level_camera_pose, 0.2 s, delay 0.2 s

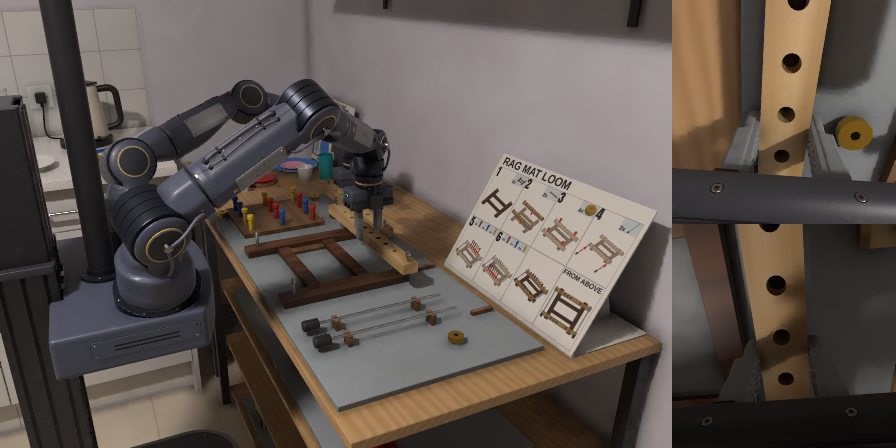R 71 567 1324, 0 100 0, 92 0 40, 36. L 45 607 1611, 0 100 0, -92 0 -40, 36. Base. Camera 645, -1 38 93, 100 1 0
R518642581500600500592500540036 L511652653500600500408500460036 B500500500

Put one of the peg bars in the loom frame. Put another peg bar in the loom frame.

R518645581500600500592500540000 L511652653500600500408500460026
